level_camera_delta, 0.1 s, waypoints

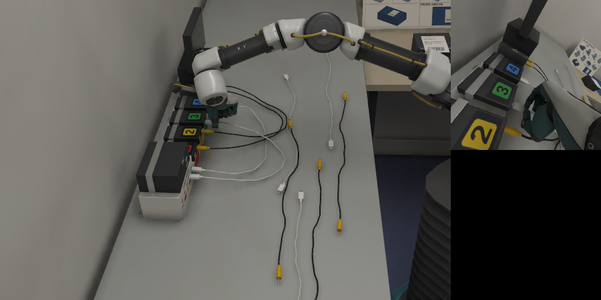R -99 927 1307, -8 100 4, 26 -2 96, 0, tips 15 39 106, 19 53 108, 6 44 69, -10 41 61, -22 40 56. Base. Camera 1815, -5 62 79, 100 8 0

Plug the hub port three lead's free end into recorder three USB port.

R492500500500499500500t504509495i502490494m500500500r500500500l501500500 B500499500
